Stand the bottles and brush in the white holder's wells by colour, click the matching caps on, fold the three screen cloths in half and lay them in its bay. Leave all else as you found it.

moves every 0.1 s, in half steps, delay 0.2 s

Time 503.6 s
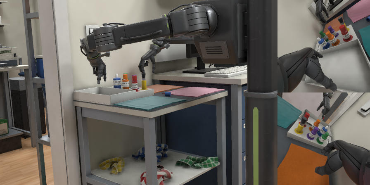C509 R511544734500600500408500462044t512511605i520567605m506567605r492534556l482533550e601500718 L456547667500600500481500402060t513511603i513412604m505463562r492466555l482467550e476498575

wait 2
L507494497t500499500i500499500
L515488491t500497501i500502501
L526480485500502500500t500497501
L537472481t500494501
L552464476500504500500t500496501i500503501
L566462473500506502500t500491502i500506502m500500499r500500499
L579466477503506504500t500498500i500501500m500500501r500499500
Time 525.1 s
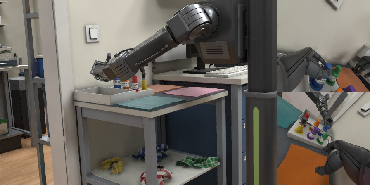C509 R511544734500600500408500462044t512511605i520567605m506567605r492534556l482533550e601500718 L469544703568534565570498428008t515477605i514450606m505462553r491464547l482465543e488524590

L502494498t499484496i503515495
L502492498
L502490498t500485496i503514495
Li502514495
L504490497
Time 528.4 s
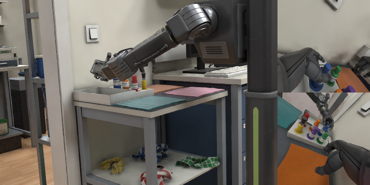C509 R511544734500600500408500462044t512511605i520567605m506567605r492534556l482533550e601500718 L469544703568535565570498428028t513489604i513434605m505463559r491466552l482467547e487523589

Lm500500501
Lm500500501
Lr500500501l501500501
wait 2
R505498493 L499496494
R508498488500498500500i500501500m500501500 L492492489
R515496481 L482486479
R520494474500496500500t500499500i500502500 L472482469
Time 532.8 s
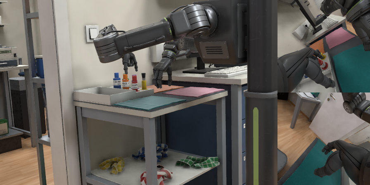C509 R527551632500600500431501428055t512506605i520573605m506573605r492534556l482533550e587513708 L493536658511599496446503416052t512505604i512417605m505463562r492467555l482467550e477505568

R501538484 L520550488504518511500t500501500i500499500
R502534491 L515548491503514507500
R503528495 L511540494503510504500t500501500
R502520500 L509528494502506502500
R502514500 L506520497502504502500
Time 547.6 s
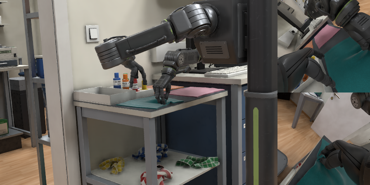C509 R526567627500600499432500427000t513537602i521549605m504548604r491536547l481535542e587521704 L499552655501600500432500427073t512501605i520416606m505414606r492466555l482467549e479511566

R514496489502500500500 L507534497500500502500i500503500m500504500
R514498489 L506534497t500497500i500504500m500505500
R511500492 L506532499t500496500i500505500m500505500
R511500492 L504528499m500505500
R509500492 L502526500t500497500i500504500m500504500
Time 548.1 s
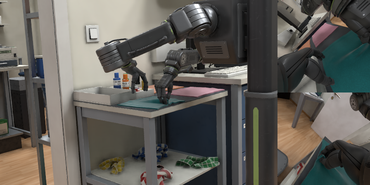C509 R528567625500600501432500427000t513537602i521549605m505548604r491536547l481535542e587522703 L500559654500600500432500427064t512499605i520422606m505422605r492466556l482467550e480514565

R509500494 L502522500t500497500i500501500m500502500
R507500495 L502516500t500492500i500503500m500504500r500500498l500500498
R507500497 L502512500t500499500i501500500m500501500r500500499l501500500
L504508499t500495500i500503500m500503500l500500499
Lt500503500i500501500m500499500r500500501l500500501
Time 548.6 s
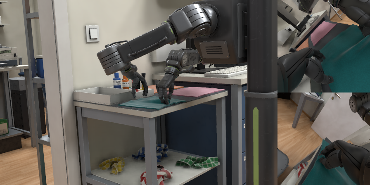C509 R529567624500600501432501427000t513537602i521549605m505548604r491536547l481535542e587523703 L500563654500600500432500427053t513492605i520426605m505427605r492466555l482467549e481516565

hold
L502500500
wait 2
L502500500
L502502500
L500506500
L500510500
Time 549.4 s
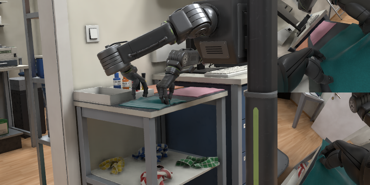C509 R530567624500600501432501427000t513537602i521549605m505548604r491536547l481535542e587523703 L500564654500600500432500427055t512495605i520427605m505426605r492466555l482467550e481516565

L500512500
L500514500
L500514500
L502514500
L502512500
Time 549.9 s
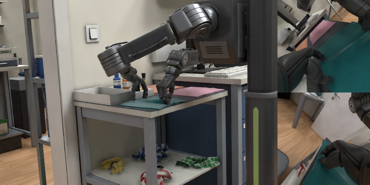C509 R530567624500600501432501427000t513538602i521549605m505548604r491536547l481535542e587523703 L499566654500600500432500427055t512495605i520427605m505426605r492466555l482467550e481517565

L502510500
L502498500
hold
Li500499500
hold
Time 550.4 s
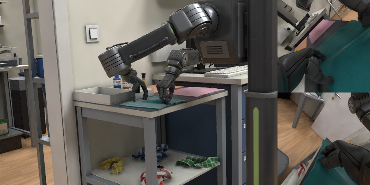C509 R530567624500600501432501427000t513538602i521549605m505548604r491536547l481535542e587523703 L499567654500600500432500427055t512495605i520427605m505426605r492466555l482467550e481518565

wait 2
Li501499500
L502502500
L502504500
hold
Lt500498500i500502500m500503500
Lt501489500i499505500m500506500l500500499
L502504500t502471495i499514499m499514498r500500498l501500498
Lt504455486i498523496m499523494
Lt504457482i498525494m499524492r500500497l501500498
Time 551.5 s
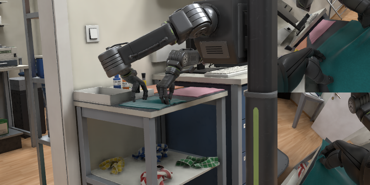C509 R530567624500600501432501427000t513538602i521549605m505548604r491536547l481535542e587523703 L499567654500600500432500427052t513492605i520428605m506428605r492466555l482467550e481518565

Lt502476489i499520495m500518495l501500498
L502502500t500497501i500510499m500508500r500500498
L502502500t499504504i500506500m500504502r500500498l500500498
L502504500t498507504i500504500m500502501r500500498l500500498
Lt498507504i500504500m500502501r500500498
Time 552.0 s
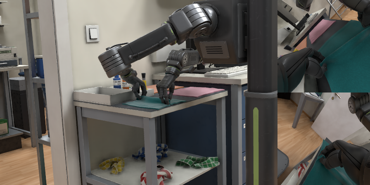C509 R530567624500600501432501427000t513538602i521549605m505548604r491536547l481535542e587523703 L499568654500600500432500427000t515459598i519446604m505447602r492466552l483467547e481518565

Lt498507503i500503500r500500498l500500498
Lt499506502i500502500m500500501r500499498l500499499
Lt499505502r500499499
Lt499508502i501497501m500496501r500500501l500500501
Lt499514502i501491501m500489501r500500503l501502502
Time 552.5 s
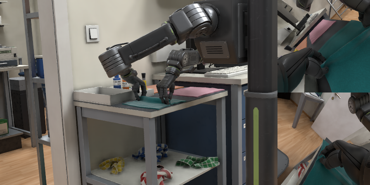C509 R530567624500600501432500427000t513538602i521549605m505548604r491536547l481535542e587523703 L499568655500600500432500427008t513468602i519447605m505449604r492466549l482466544e481518566

Lt499518502i501488501m500486502l500501504
Lt500518501i501487500m500486501r500500502
Lt500517501i501486501m500488502r500500502
L502504500t500516500i500487500m500489501l500500502
Lt500515500i500489500m500490501r500500502
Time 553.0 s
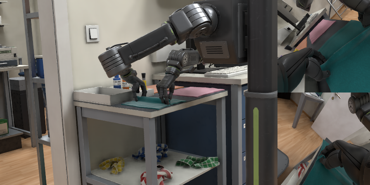C509 R530567624500600501432501427000t513538602i521549605m505548604r491536547l481535542e587523703 L499568654500600500432500427030t513481604i520439605m505438604r492466552l482467548e481518565

Lt500513500i500490500
Lm501492501r500500502
L504504499t500500501i501501501m500499501
Lt500496501i501504501m500503501
Lt500495501i500505501m500504501
Lt500495500i500505500
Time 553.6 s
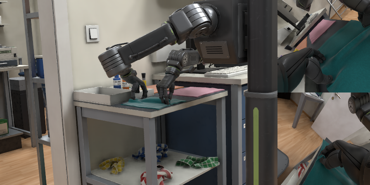C509 R530567624500600501432501427000t513538602i521549605m505548604r491536547l481535542e587523703 L499568654500600500432500427047t513492604i520431605m505433604r492466555l482467550e481518565

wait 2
Lt500495500
L502504498t500495500
hold
Lt500495500
Lt501481497i500509499m500509498r500500499
L502506498t503464489i499518496m500518494r500500497l501500498
Lt505454480i498524493m499524491
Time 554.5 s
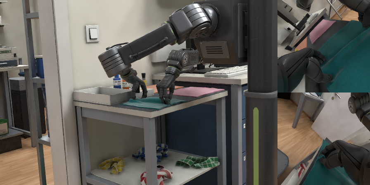C509 R530567624500600501432501427000t513538602i521549605m505548604r491536547l481535542e587523703 L499567654500600500432500427040t513487605i520435605m505435605r492466555l482467550e481518565

Li498522493m499520492
Lt502487494i499513496m499511497r500500498l501500498
L502502500t501494498i499509498m500508499r500500498
Lt500500501i499506499m500505500r500500498l500500498
L502504498t499503502i500504500m501503501r500500498l500500498
L502506498t499505503m500502501r500500498
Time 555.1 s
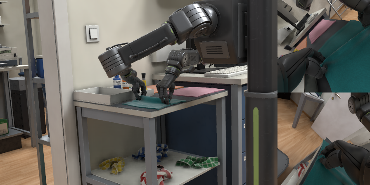C509 R530567624500600501432500427000t513538602i521549605m505548604r491536547l481535542e587523703 L499568654500600500432500427001t514463600i519448604m505450603r492466551l483467546e481518565

Lt499505503i500503501r500500498l500499498
L502506498t499505502i500502500m500501500l500499499
Lt499506502i500499501m500498501r499500501l500500501
Lt499509501i500495500m500493501l500500503
L499504496t499511502i500492501m500491502r500500505l500501505
Lt499511502i501492501m501490502
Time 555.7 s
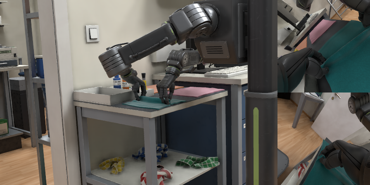C509 R530567624500600501432500427000t513538602i521549605m505548604r491536547l481535542e587523703 L499568654500600500432500427007t513469603i519449605m505450604r492466550l482467545e481518565

Lt499511502i501492501m501491502l500500503
Lt499511502i501492501m501491502r500500502
Lt499511501i501492501m500492502
Lt500504501i500496501m500496501
Lt500493499i500502500m500502500
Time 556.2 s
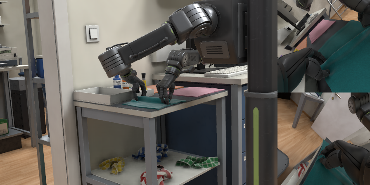C509 R530567624500600501432501427000t513538602i521549605m505548604r491536547l481535542e587523703 L499568654500600500432500427021t513476604i520443605m505443604r492466555l482467550e481518565

Lt502482495i499508498m500508498r500499498l500500498
Lt503470488i498514496m499514495r500500497
L504504499t505465480i498519493m499518492l501500498
Lt504473483i498518494m499515493r500500498l501499498
L502504498i498517493m499515493r500500498
